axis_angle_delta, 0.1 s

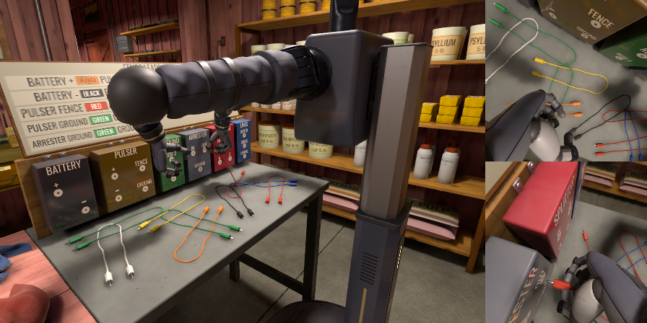R 564 20 141, 41 45 -79, -4 -86 -51, 2, tips 17 34 106, 20 57 109, 6 46 63, -10 43 55, -22 42 50. L 410 273 192, -27 -83 -48, -28 -41 87, 16, tips 17 -25 106, 17 -69 108, 6 -44 74, -10 -41 66, -21 -39 60. Base. Camera -262 780 471, 62 -72 -31, -76 -65 -2

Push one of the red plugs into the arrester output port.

right position: 0.8 0.0 0.0; rotation: -0.24 0.89 -0.39 0.5; gripper: 0.0; thumb: 0.2 1.0 -0.5; index: 0.0 -1.0 -0.6; middle: 0.0 0.0 0.0; ring: 0.0 -0.1 0.1; little: 0.0 0.0 0.0
left position: 0.0 0.0 0.0; gripper: 1.6; thumb: 0.0 0.0 0.0; index: 0.0 0.0 0.0; middle: 0.0 0.0 0.1; ring: 0.0 0.0 0.0; little: 0.0 0.0 -0.1
base: 0.0 0.0 0.0
